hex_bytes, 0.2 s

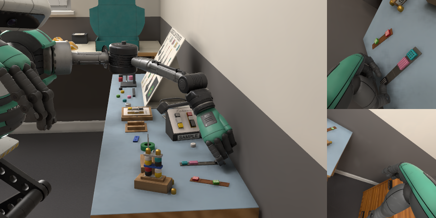R -231 193 588, 0 100 0, 98 0 -18, 96, tips 15 -12 123, 21 106 124, 4 106 125, -13 107 122, -28 104 102. L 150 443 967, 37 92 9, -12 -5 99, 9, tips 18 -30 106, 18 -64 108, 7 -43 74, -10 -40 66, -21 -39 60. Base. Camera 1249, 0 30 96, 100 0 0

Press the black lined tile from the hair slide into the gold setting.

80080080080080080000080080080080080080080080080080080080080080080080C801829800800800E70800800800800800800800800800800800800800800800800800800
